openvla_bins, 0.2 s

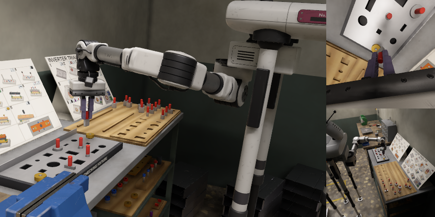R -264 23 1097, -9 97 25, -87 4 -49, 11. Camera 1294, 9 -96 -25

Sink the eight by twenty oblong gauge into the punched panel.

109 134 105 131 101 122 0
